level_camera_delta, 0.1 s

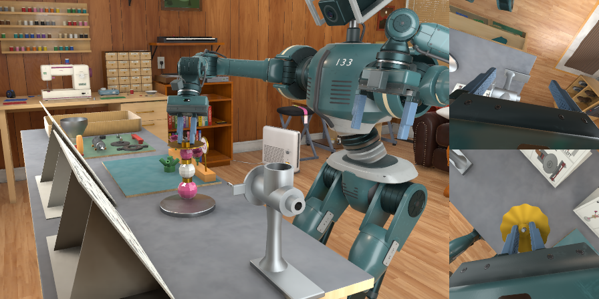R -107 268 1163, -4 92 -40, -100 -1 8, 22. L 319 179 879, -17 98 -10, 51 0 -86, 110. Base. Camera 467, 0 25 97, 100 0 0

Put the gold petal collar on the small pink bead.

R500502500501499500478 L500499500 B500500500
